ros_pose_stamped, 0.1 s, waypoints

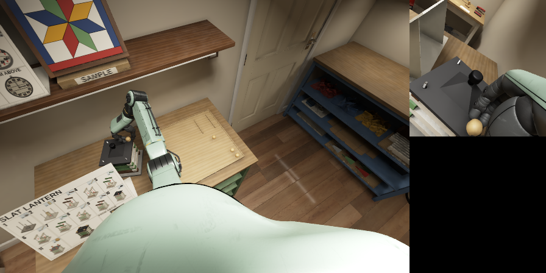R 686 197 189, 1 -1 -100, 7 100 -1, 25, tips 19 35 149, 30 78 150, 8 78 149, -13 48 79. Base. Camera 97 -23 936, 52 -18 -83, -33 -95 0
pose: {position: {x: 0.6860, y: 0.1970, z: 0.1888}, orientation: {x: 0.034, y: 0.999, z: -0.003, w: 0.005}}
gripper: {position: 0.0246}
thumb: {thumb_x: 0.0193, thumb_y: 0.0346, thumb_z: 0.1488}
index: {index_x: 0.0303, index_y: 0.0783, index_z: 0.1498}
middle: {middle_x: 0.0082, middle_y: 0.0783, middle_z: 0.1494}
ring: {ring_x: -0.0132, ring_y: 0.0484, ring_z: 0.0792}
base: {forward: 0.0000, left: 0.0000, turn_left: 0.000}

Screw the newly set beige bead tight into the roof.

pose: {position: {x: 0.6864, y: 0.1981, z: 0.1903}, orientation: {x: -0.141, y: 0.990, z: 0.000, w: 0.002}}
gripper: {position: 0.0239}
thumb: {thumb_x: 0.0193, thumb_y: 0.0346, thumb_z: 0.1490}
index: {index_x: 0.0303, index_y: 0.0784, index_z: 0.1498}
middle: {middle_x: 0.0082, middle_y: 0.0782, middle_z: 0.1494}
ring: {ring_x: -0.0132, ring_y: 0.0484, ring_z: 0.0793}
base: {forward: 0.0001, left: 0.0000, turn_left: -0.001}
